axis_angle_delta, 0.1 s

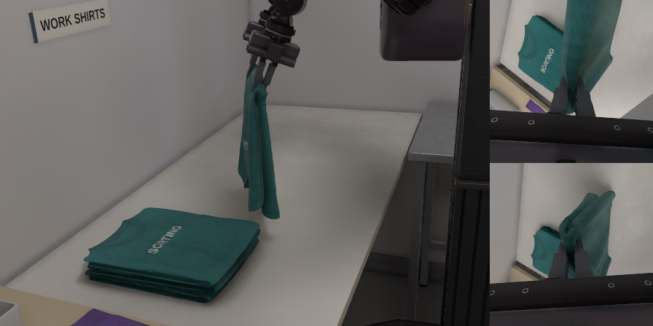R 458 23 376, 35 12 -93, -88 -30 -37, 8. L 398 198 376, 35 12 -93, -88 -30 -38, 9. Base. Camera 62 1405 687, 28 -89 -37, -96 -28 -6

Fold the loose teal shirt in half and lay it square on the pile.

right position: -0.4 0.0 0.7; rotation: 0.12 -0.40 -0.91 6.1; gripper: 0.4
left position: 1.3 0.4 0.7; rotation: 0.12 -0.39 -0.91 6.1; gripper: 0.5
